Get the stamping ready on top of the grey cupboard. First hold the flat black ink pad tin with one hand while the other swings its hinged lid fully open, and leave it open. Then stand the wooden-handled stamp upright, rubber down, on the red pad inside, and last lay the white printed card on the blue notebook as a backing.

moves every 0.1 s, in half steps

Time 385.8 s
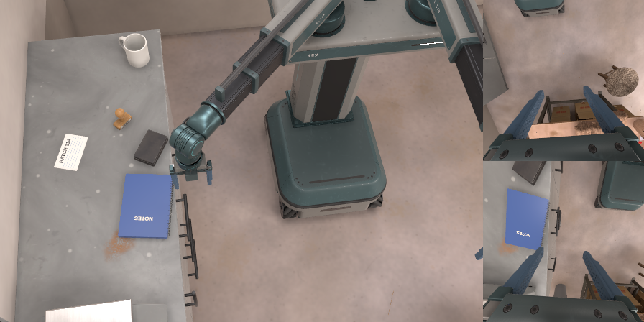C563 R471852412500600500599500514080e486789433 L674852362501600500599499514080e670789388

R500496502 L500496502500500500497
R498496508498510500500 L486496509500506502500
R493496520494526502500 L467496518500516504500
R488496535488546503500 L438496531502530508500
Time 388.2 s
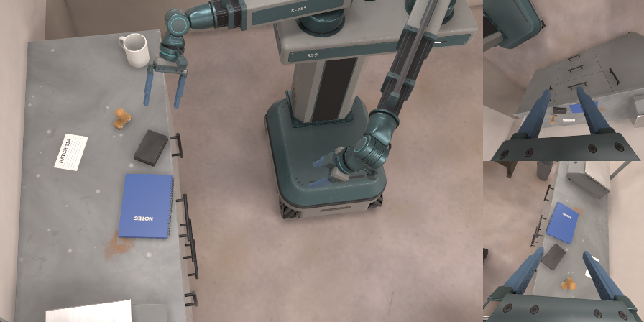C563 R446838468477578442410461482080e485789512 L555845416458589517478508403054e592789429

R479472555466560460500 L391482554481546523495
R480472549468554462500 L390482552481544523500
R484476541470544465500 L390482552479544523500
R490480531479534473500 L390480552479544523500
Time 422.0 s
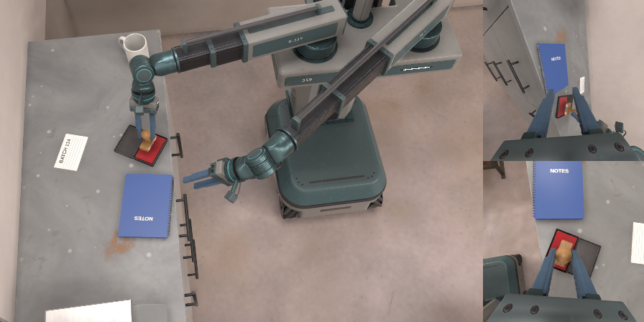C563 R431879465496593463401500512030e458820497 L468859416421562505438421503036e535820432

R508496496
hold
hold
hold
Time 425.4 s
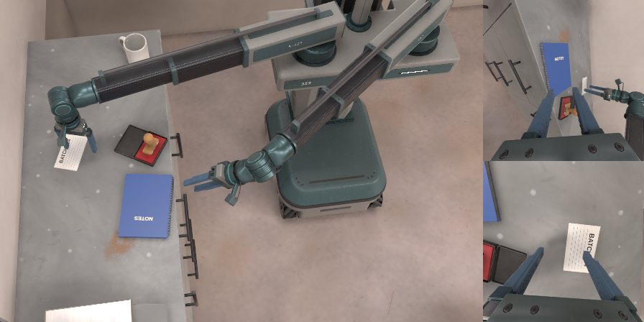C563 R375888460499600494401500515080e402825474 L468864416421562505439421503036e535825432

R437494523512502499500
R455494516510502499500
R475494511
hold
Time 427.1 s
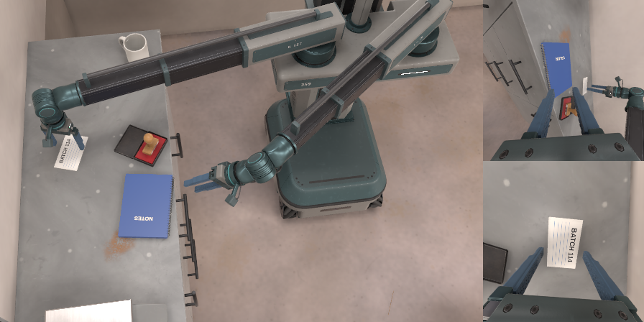C563 R366890462500600500401500516080e391826472 L468866416421562504438421503036e535826432

R502538502e496544498 L500540502e496544498
R502536502e496542498 L500538502e498542498
R500522502e496528498 L502524500e498528498
hold
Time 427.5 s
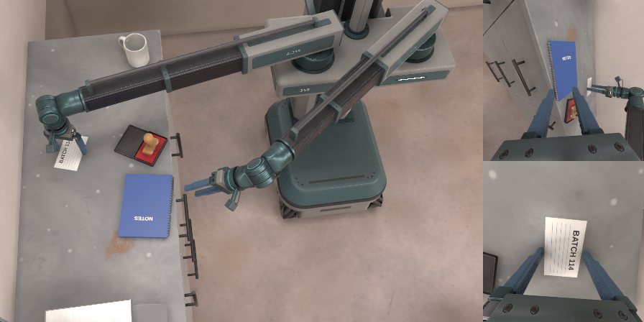C563 R366898462500600500401500516080e391834472 L468873416421562505439421503036e535834432

hold
hold
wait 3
R502496502 L502498502
R502498502 L502500502
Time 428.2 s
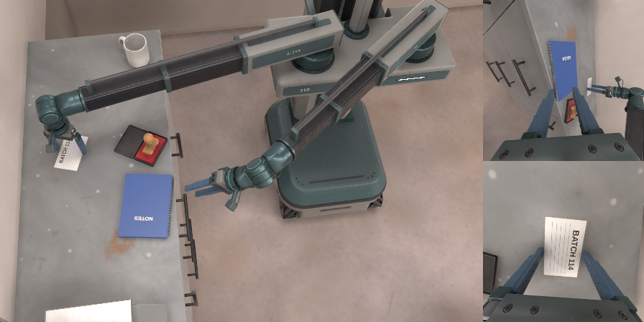C563 R366897462500600500401500516080e391834472 L468873416421562505438421503036e535834432

hold
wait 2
R502494500
R502496500 L500498502
hold
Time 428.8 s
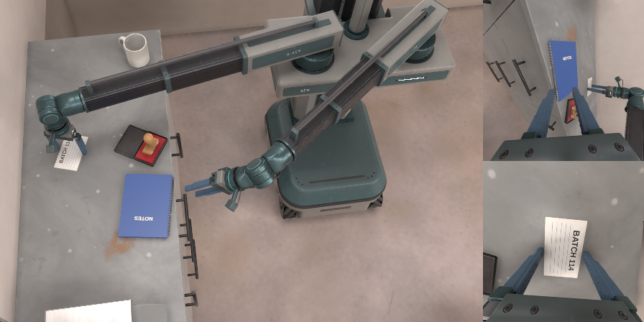C563 R366898462500600500401500516080e391835472 L468874416421562505439421503036e535835432

hold
hold
R500496502500500500497
hold
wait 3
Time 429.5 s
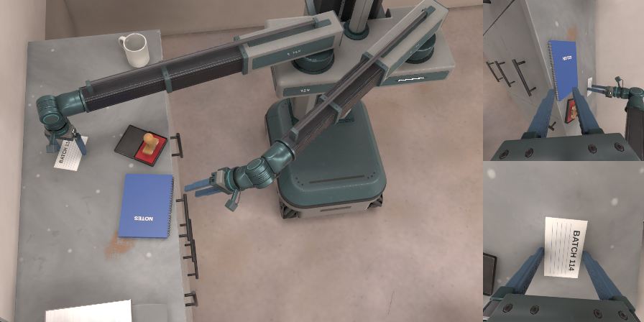C563 R366898462500600500401500516077e391835472 L468874416421562505439421503036e535835432

R502496502500500500497
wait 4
R502494502
R502484502e496488498 L502486500e498488498
R502468502e496472498 L502468500e498472498
R502452502e496460496 L502454502e498460500
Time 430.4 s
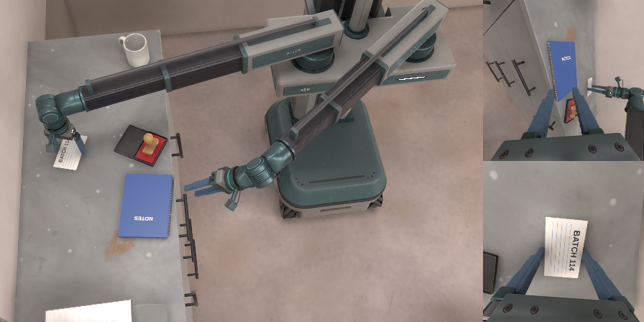C563 R366896462500600500401500516076e391832473 L468871416421562505439421503036e535832432

R502454500e496460496 L502456502e498460500
R500466500e494472496 L502470502e498472500
hold
hold
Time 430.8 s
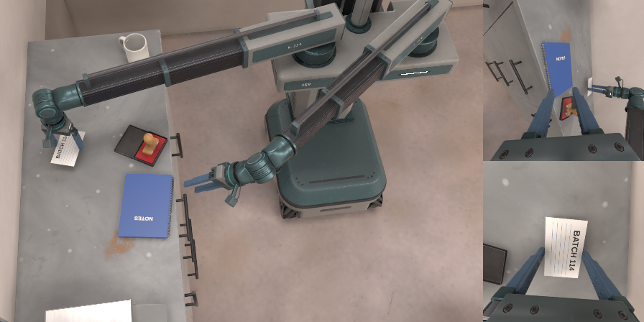C563 R366890462500600500401500516076e391826472 L468866416421562505438421503036e535826432

R502496502
hold
hold
R521494487500498500500
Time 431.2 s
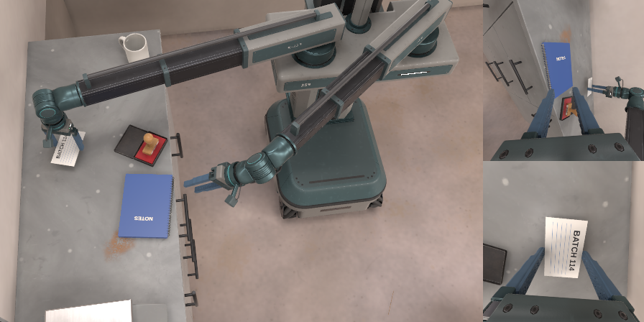C563 R366890462500600500401500516076e391827472 L468866416421562505438421503036e535827432

R545494470
R572494450500496500500
R585494440500494500500
R597494433500494500500
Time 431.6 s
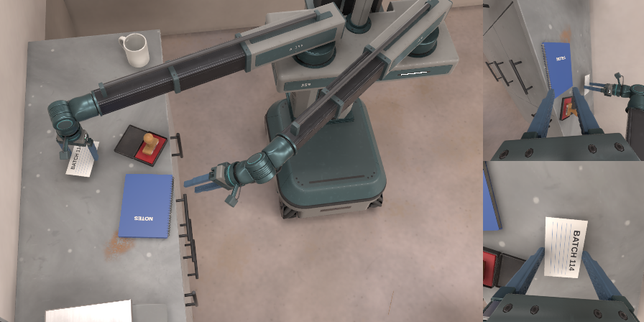C563 R382890451500600500401500512076e403827465 L468866416421562505438421503036e535827432

R599494431500494500500
R599494431500494498500
R599494431500494498500
R599494431500494500500
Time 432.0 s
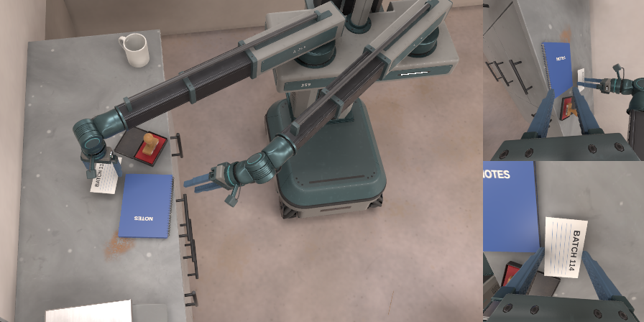C563 R402890437500600501400500508076e421827452 L468866416421562505438421503036e535827432

R598494429500494500500
R597494431500494500500
R593496435
R583494442498496500500
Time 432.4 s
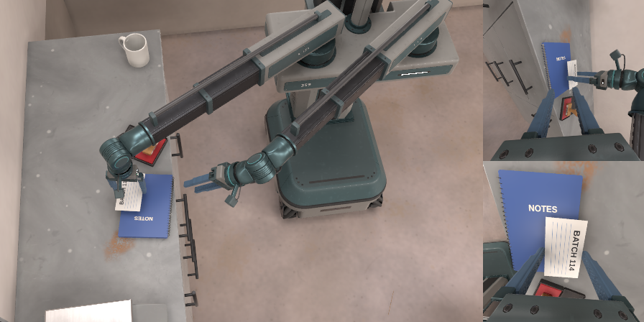C563 R422890422500600501400500505076e440827440 L468866416421562505438421503036e535827432

R570494450498496498500
R552494463500496498500
R537494476
R519494489
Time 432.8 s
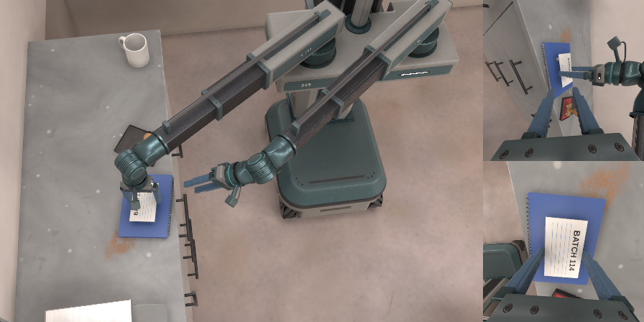C563 R432890415500600501400500503076e450827433 L468866416421562505439421503036e535827432

hold
R502494502
R502494502
hold
R502502502e500508500 L502504502e498508500
R500516502e500520502 L502516502e498520500
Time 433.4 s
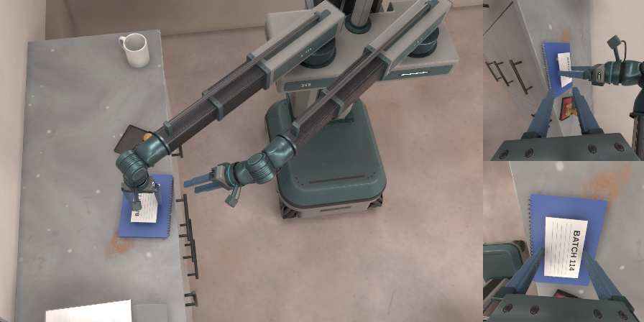C563 R432890415501600501400501503076e450827433 L468866416421562505439421503036e535827432

R500524502e498528500 L500524502e498528500
R500518502e500522500 L500518502e498522500
R502504502
hold
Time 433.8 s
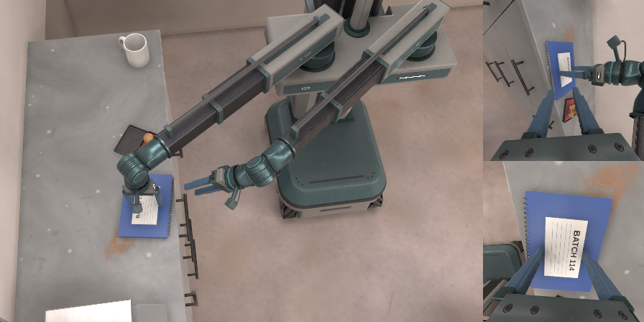C563 R432895415500600501400500503076e450832433 L468870416421561505439421503036e535832432

L502496502
hold
hold
R502496502500498500504
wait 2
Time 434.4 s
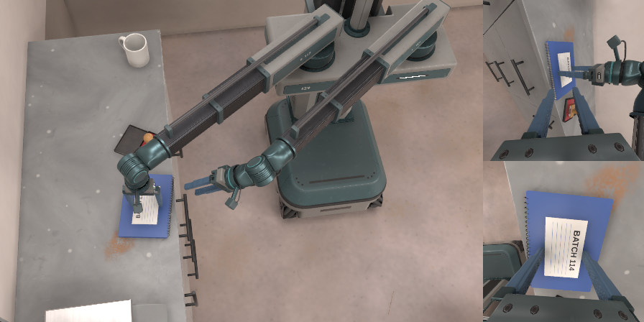C563 R432895415501600501400500502076e450832433 L468870416421562505439421503036e535832432

hold
hold
hold
hold
hold
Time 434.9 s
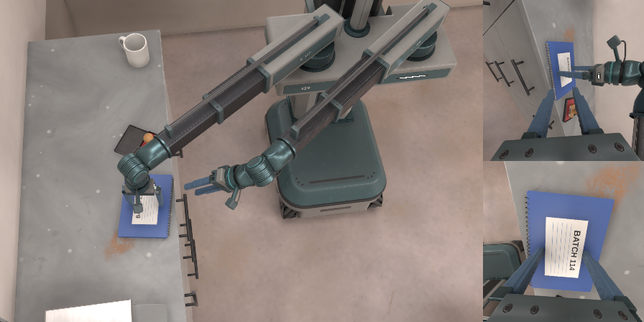C563 R432895415500600501400500502080e451832433 L468870416421561505439421503036e535832432

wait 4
R500492502 L502492502
R500480500e498484500 L502482502e498484498
R502464502e498468500 L502464502e498468498
R502448502e500458502 L502448502e500458498
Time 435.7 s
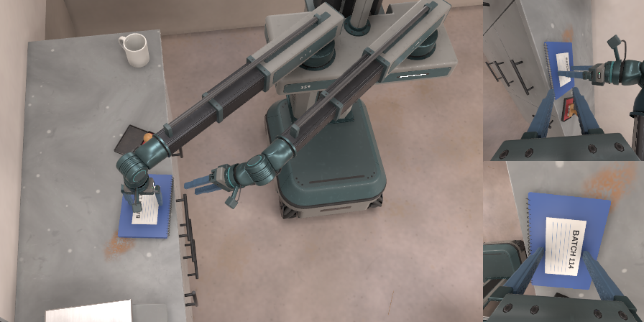C563 R432893415501600501400501502080e450829433 L468869416421562505439421503036e535829432

R502436502e500454502 L502438502e502454498
R500436502e498454500 L500438502e502454498
R502436502e500454502 L500442502e500454498
R502436502e500454502 L500442502e500454500
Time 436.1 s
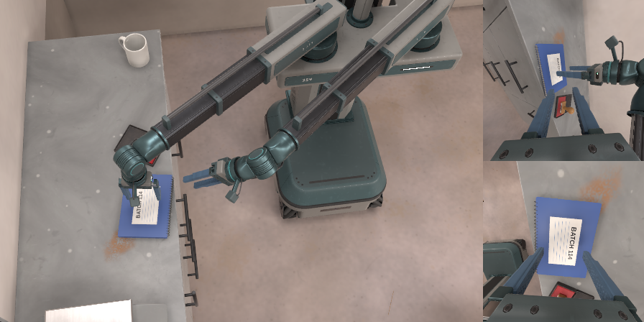C563 R432883415501600501400501502080e450818433 L468858416420560505440420503036e536818432

R502440502e500454502 L502446502e498454500
R502450502e500456502 L502458502e494456498
hold
hold
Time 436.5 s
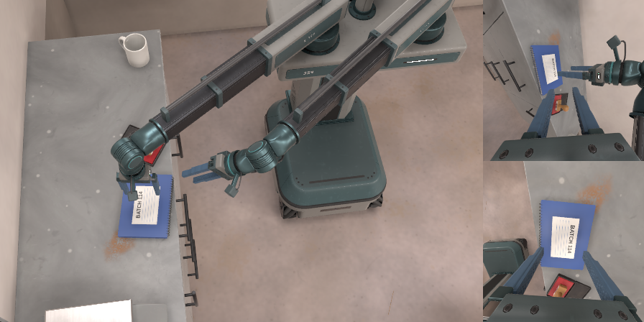C563 R432873415501600501400501502080e450810433 L468849416421562505439421503036e535810432

hold
L502496502
hold
hold
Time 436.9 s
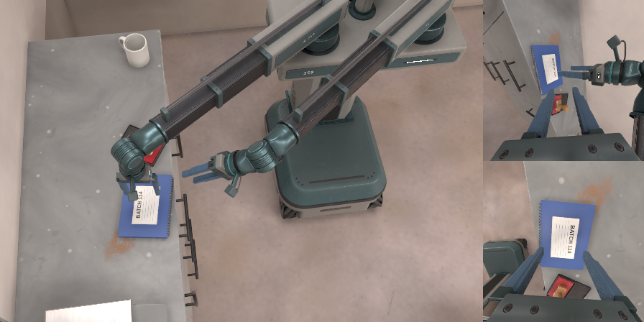C563 R432873415501600501400501502080e450810433 L468849416421561505439421503036e535810432

hold
hold
hold
hold
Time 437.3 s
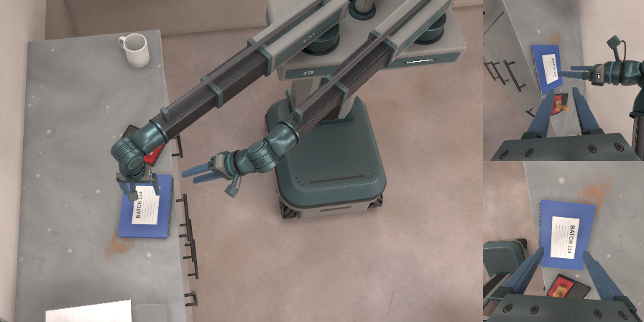C563 R432873415501600501400501502080e450810433 L468849416421561505439421503036e535810432

hold
hold
hold
hold
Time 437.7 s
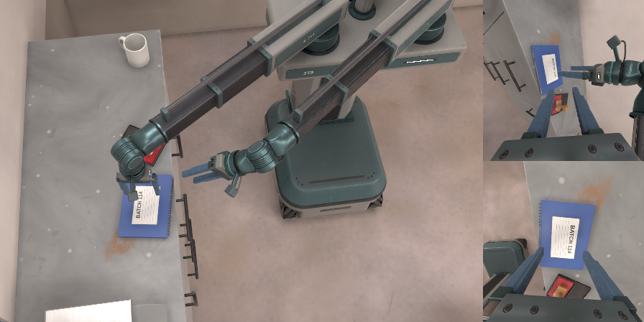C563 R432873415501600501400501502080e450810433 L468849416421561505439421503036e535810432

done
